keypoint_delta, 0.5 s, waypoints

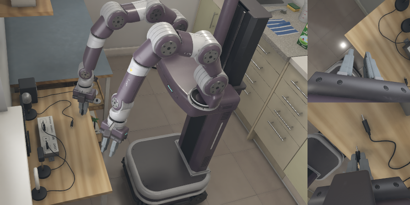R -158 1152 1100, -2 99 -12, -98 0 20, 10. L -17 1034 790, -14 96 -25, -87 0 49, 27. Base. Camera 1806, 11 69 72, 99 -15 0

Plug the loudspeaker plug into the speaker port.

R474474450482496590501496568 L500500500 B500500500
